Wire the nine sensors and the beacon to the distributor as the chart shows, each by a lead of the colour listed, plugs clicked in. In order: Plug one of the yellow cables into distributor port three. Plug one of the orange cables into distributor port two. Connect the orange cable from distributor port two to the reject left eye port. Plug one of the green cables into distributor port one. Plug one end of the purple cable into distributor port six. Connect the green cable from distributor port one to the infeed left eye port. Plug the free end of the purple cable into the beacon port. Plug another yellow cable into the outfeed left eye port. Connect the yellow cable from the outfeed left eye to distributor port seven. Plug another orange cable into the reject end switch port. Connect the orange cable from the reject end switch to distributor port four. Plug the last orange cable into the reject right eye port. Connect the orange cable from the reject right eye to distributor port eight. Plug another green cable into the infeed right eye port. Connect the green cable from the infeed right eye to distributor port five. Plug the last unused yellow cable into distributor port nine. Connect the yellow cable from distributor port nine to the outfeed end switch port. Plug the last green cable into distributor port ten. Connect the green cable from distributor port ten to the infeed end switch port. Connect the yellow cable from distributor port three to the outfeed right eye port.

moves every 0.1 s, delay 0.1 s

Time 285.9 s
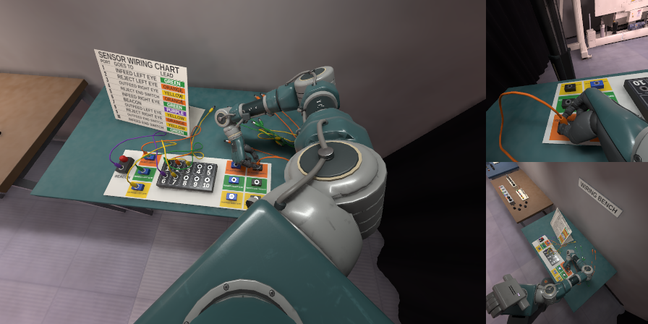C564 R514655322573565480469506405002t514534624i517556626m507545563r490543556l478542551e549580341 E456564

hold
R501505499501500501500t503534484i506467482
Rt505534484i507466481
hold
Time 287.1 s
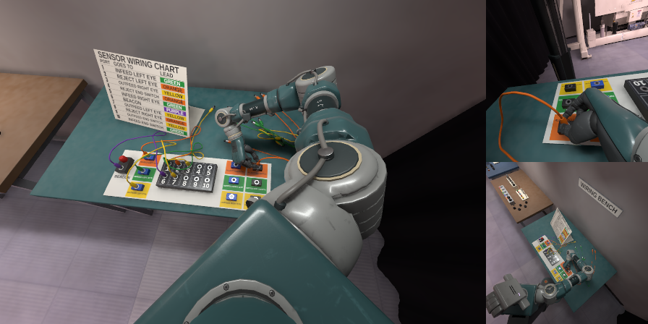C564 R515654322573566480469506405002t513534624i516557626m507545563r490543556l478542551e549579340 E456564

hold
Rt506527489i505473487
Rt506530488i506470485
Rt507533485i507467482
Rt507534484i507466481
hold
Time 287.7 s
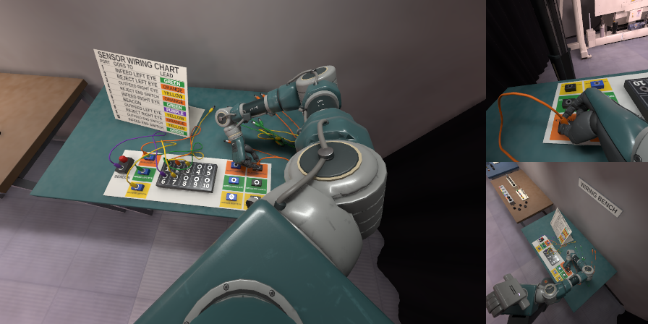C564 R515654322573566480469506405002t513534624i516557626m507545562r490544555l478542551e550579340 E456564

R499500498
R499501498t506526489i505474487r499500500
Rt502509498i502491497r499500500
R500499499t499500500i500501500r501500500
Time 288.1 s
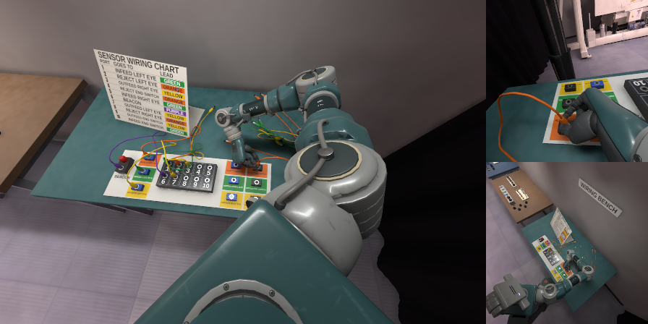C564 R515654322573566480469506405002t513534624i516557626m507545562r490544555l478542551e549579340 E456564

Rt499499500i499501500r501500500
Rt499499500i499502500
Rt500498499
Rt500495499i499506499m500500502r500499501l500499501
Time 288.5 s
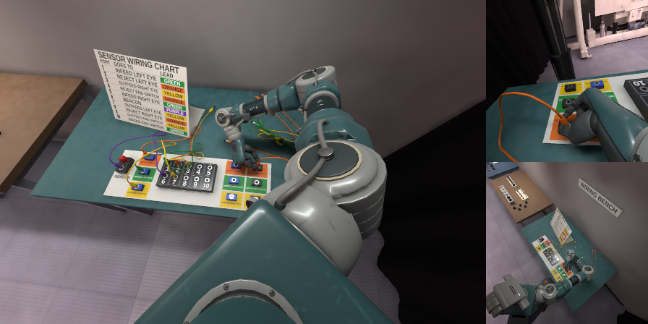C564 R515654322573566481469506405006t512531625i516559626m507545562r491543556l478542551e550579340 E456564

Rt501494500i499508499m500497504r499498504
Rt502497500i499506499m500499505l501498505
R498498499t502500501i500502500m499499508r500498506l500499503
R489489503501499503500r500500504l500498506
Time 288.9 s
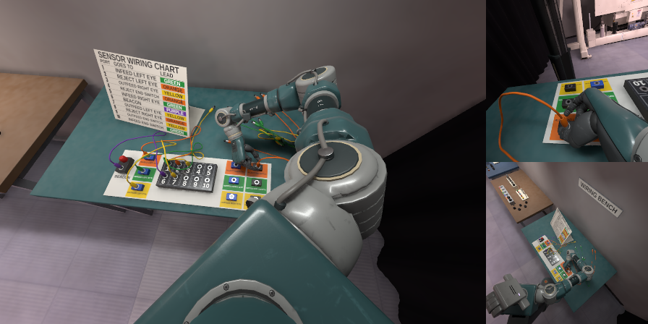C564 R515654322573566481469506405013t513526624i515566625m507543566r490542559l478541553e550579340 E456564

R479478509502499507500r500500504l500499504
R472475516504499515500t501501500i500499500m500500502r500500502l501499504
R469477520506499523500m500500502r500500502
R473483520507499527500m500500502r500500502
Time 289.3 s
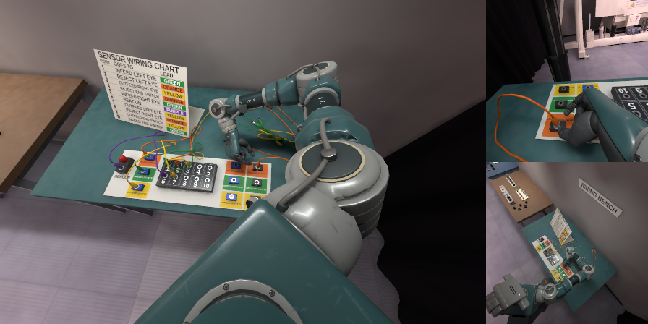C564 R506647326565575484470505405012t514528625i515566626m506543572r490541564l479539558e549576342 E456564

R478489518507498528500m500500502
R481495518506497529500r500499501
R483498518505497529500
R486501518505497528500
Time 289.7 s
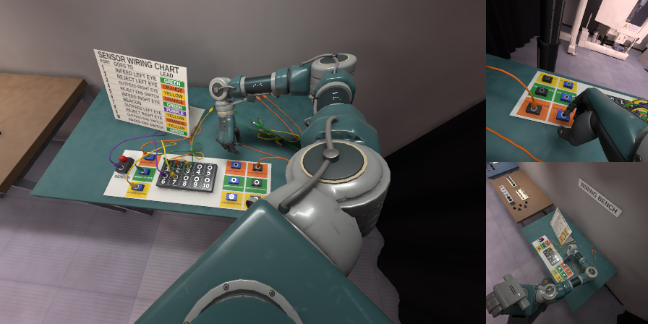C564 R494643336528596494471502404011t515528625i515566626m506543574r490541566l479539559e556571341 E456564

R489503520506497528500
R499505523507498528500
R509507525508498527500
R510505520508498527500
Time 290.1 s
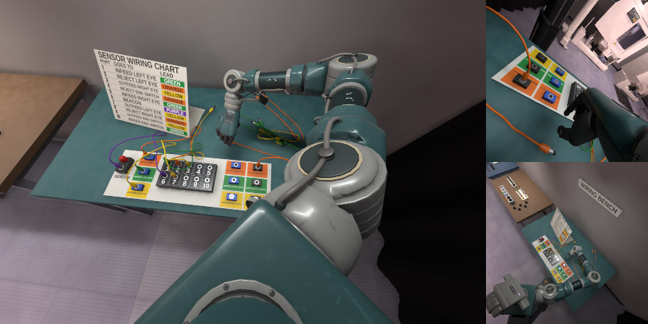C564 R488645346487599503475499403011t515528625i515566626m506543574r490540566l479539559e566569337 E456564

R505501512508498528500
R501502508507498528500
R499505507506498527500
R499511507505498524500
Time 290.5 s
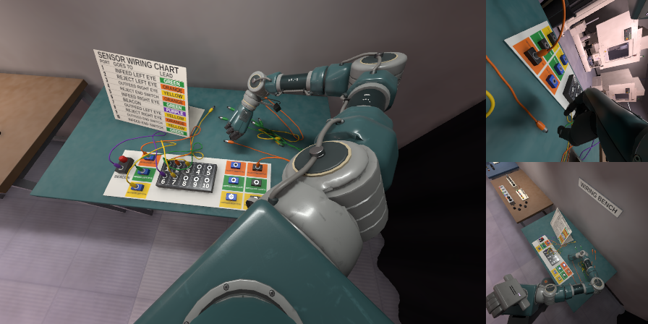C564 R489646353448584512477500403011t515528625i515566626m506543574r490540566l479539559e575565332 E456564

R499517505504498520500
R498521502503498513500e492514502
R499521500502499507500
R499512499
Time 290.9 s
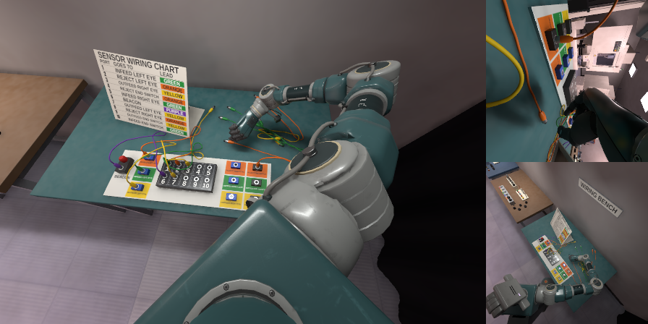C564 R488652356426565515480499402011t515528625i515566626m506543574r490540566l479539559e575570331 E456564

R500504498
R500499499501500500500
hold
R500502498500500500500
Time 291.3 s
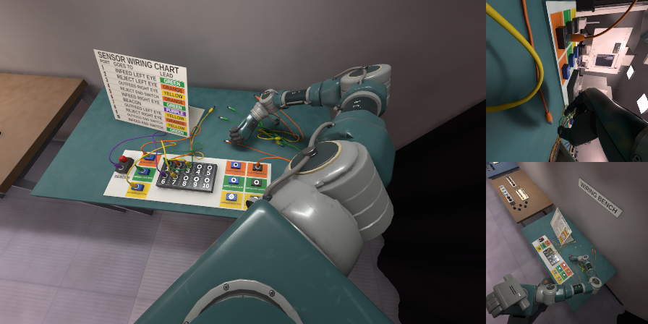C564 R488655356424563515480500402011t515528625i515566626m506543574r490540566l479539559e573572331 E456564

R499513498497502501500
R499523498494503501500
R499525498495502501500
R499520498
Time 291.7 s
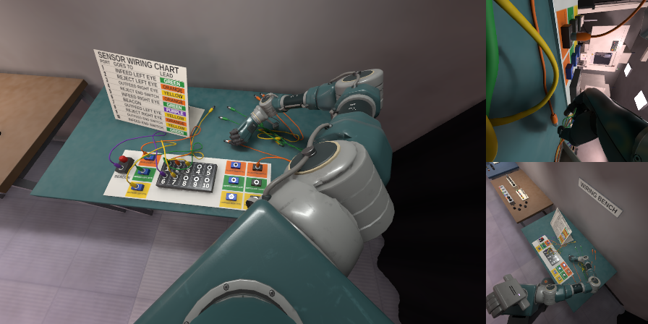C564 R488661356424563514478495403011t515528625i515566626m506543574r490540566l479539559e571576332 E456564

R500510498500501500500
R501503498
hold
Rt505500500
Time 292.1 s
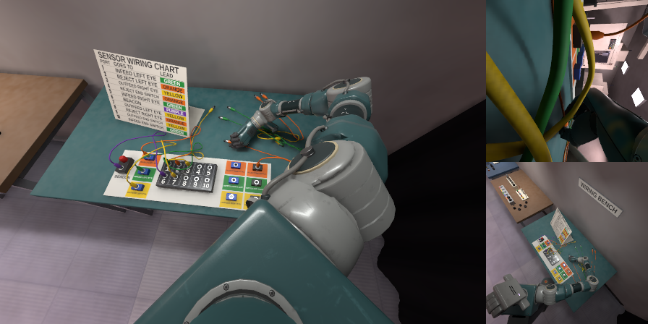C564 R487666356423562514477493403011t512529624i515566626m506543574r490540566l479539559e569580332 E456564

Rt504503500i500497500
Rt503505500i500495500
Ri500494500
Rt503506500i501493500
Rt503505500i501492499
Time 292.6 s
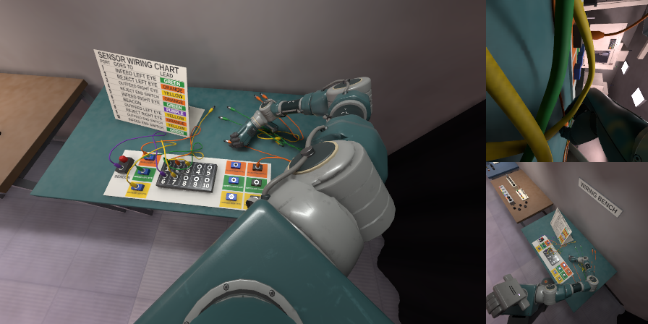C564 R487666356423562514477493403007t512531624i515564626m506543574r490540566l479539559e569580332 E456564

Rt503505500i501491499
Rt502503500i501491499
Rt503505499i502492498
Rt503510497i502488496m500500497r500501498l500501498
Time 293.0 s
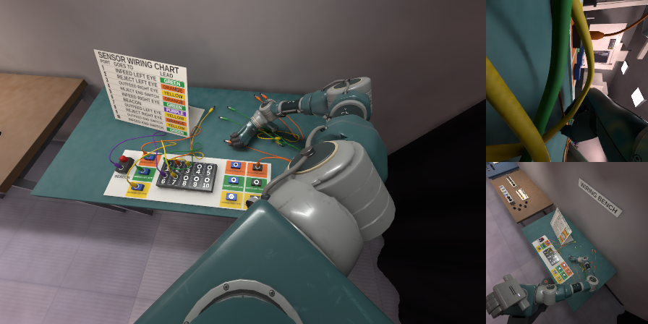C564 R487666356423562514477493403003t513534625i515561627m506543574r490540566l479539559e569580332 E456564

R500499499t504514495i503484494r500500497l500500497
R500495499i503484494m500500497l501500497
R500489499t503514495i503483494m500500497r500500497l501500498
R500485499t501511497i501488496m500500497r500500497l501501498
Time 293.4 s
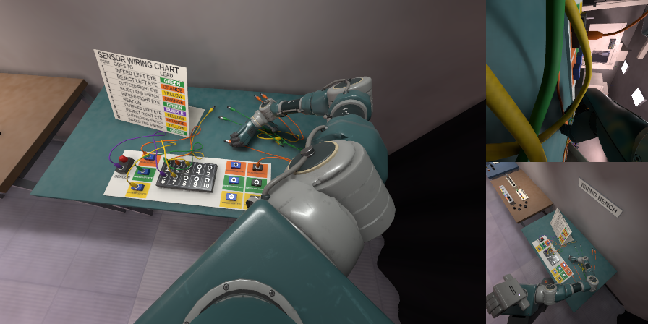C564 R487665356423563514477493403001t514535624i516559626m506543571r490540563l479539557e569580331 E456564

R500490498t501507498i501492498m500500497l500500498
R500496498m500500497r500500497l500500498
Rt501509498m500500497r500501498l500501498
Rm500501498
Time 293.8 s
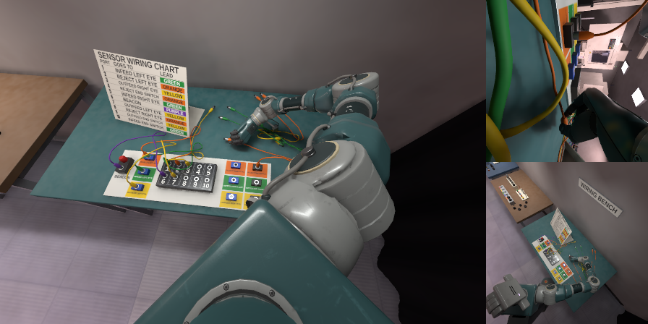C564 R487661356423563514477493403002t514534624i516559626m506544568r490540560l479539554e571577331 E456564

Rt502511497i501490497r499502499
Rt502515496i502486495m500501499r499501499
R500497498i502485495m500500498r499501498l500501499
R500488499r500501498
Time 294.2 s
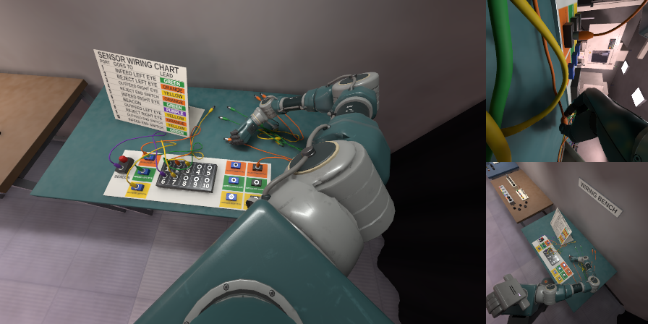C564 R487661356423563514477493403002t514534625i516559626m506545566r490542558l479541553e571577331 E456564

R500477500t502515495m500500498l500501498
R498462503500501501500
R495451509501502503500
R491445515502504505500t503516495i503483494m500500499r500501499
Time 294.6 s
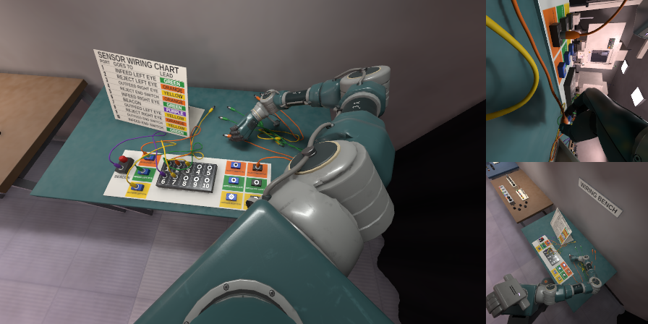C564 R487652357423562515476493403002t513535625i516559626m506545564r490542557l478542551e574571331 E456564

R488444520503506506500t503518494i503481493
R487445525503507507500t503516495i503483494
R486446527504508508500t502514495i502485494
R486447527504508508500
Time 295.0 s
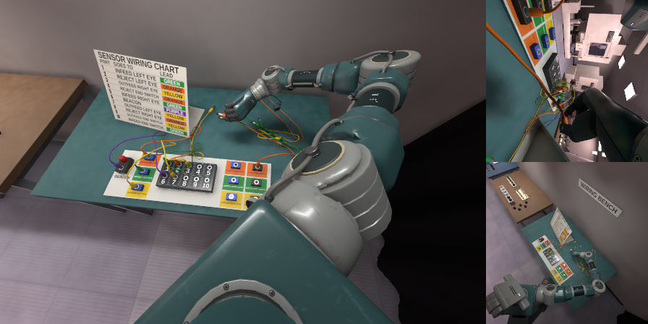C564 R482628367420555524469495405002t513535625i516559626m507545563r490543556l478542551e578563330 E456564

R486447526504507507500i501485495
R485447527504508507500t503515495
R485447527505508507500
R486447526505508507500
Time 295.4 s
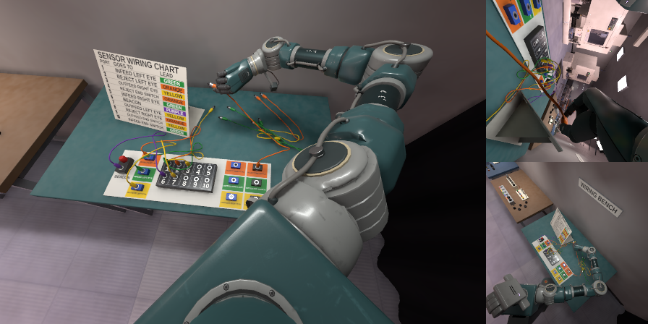C564 R476604380418545536458496409002t513535624i516559626m507545563r490543556l478542551e579559330 E456564

R486447526505508507500
R485447526505508507500
R484451525503510505500t503516495i503484494
R485473514498514497500t503519494i503481493
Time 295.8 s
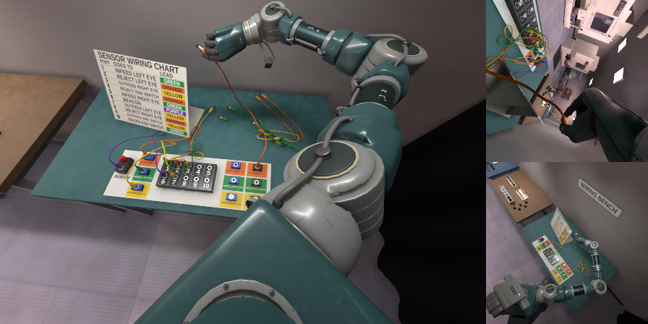C564 R470581393419533549448498415002t513535624i516559626m507545563r490543556l478542551e576559332 E456564

R488499500492517490500t503521492i504478491
R493525485487517486500t504524491i504476490
R497543476483516485500t504526489i505474488
R499551474481515485500t505528488i504471487
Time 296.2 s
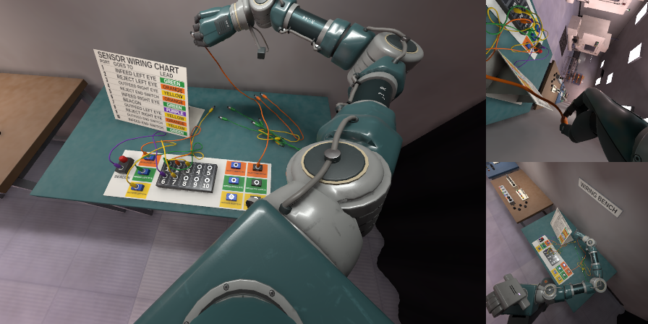C564 R465579395437548561430497429001t513535624i517558626m507545563r490543556l478542551e575557333 E456564

R498552474480514485500i503472486
R498553474479514486500
R498553475478514487500t508527489e489503507
R498551475477514489500t508525490i504475489e486505508
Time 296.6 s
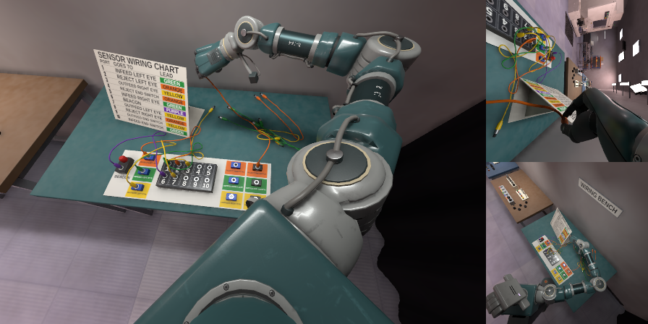C564 R465604384463576553415496447001t511535624i516558626m507545563r490543556l478542551e573558334 E456564

R497547474477514490500t508522492i503479491
R494540469476512490500t507520493i503481492
R490529465475510490500t506515495i501487495
R485517460474508491500i501486495
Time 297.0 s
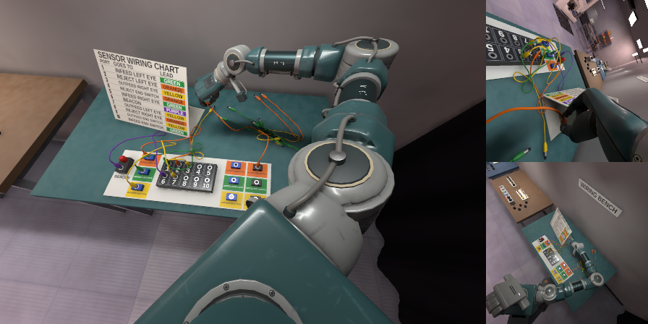C564 R465625372485595528406495467001t512535624i517558626m507545563r490543556l478542551e566562338 E456564

R480508457474507491500
R478503455473506492500t504514495
R478501454473505492500
R480504455473504493500
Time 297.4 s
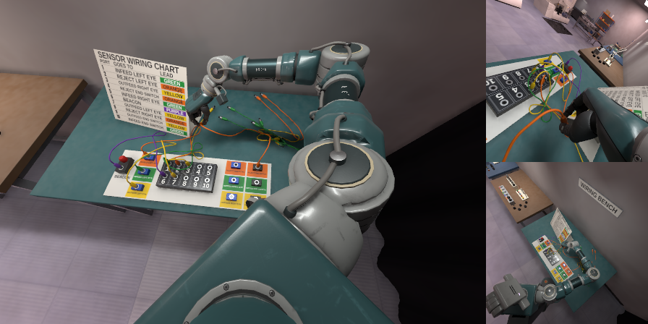C564 R457631353499599489402497479002t514535624i516559626m507545563r490543556l478542551e556566342 E456564

R482509458474503494500
R487514465477502495500
R491518472481502496500
R495519479485501498500
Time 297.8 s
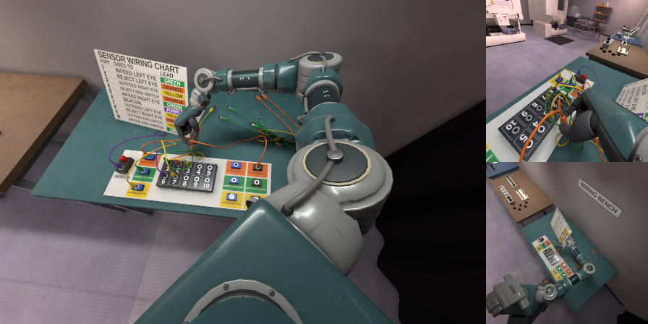C564 R450634334507587452401500484002t514535624i516559626m507545563r490543556l478542551e547573343 E456564

R498517484489500499500
R499510491494500499500
hold
hold
